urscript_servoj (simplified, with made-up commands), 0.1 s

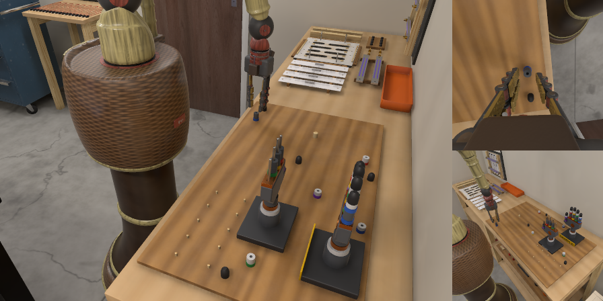R joints -40 16 50 100 -1 14 135, 360 275 84, 0 -1 -100, -100 7 0, 34. Torso joints 416. Base. Camera 783 -794 693, -37 72 -58, 89 46 0
servoj([-0.6966, 0.2876, 0.8653, 1.7453, -0.0148, 0.2431, 2.3568])
rq_move(189)
set_torso([0.416])
set_base([0.000, 0.000, 0.0000])

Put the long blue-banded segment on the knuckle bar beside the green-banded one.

servoj([-0.6957, 0.3030, 0.8725, 1.7352, -0.0161, 0.2312, 2.3571])
set_base([0.000, 0.000, -0.0001])
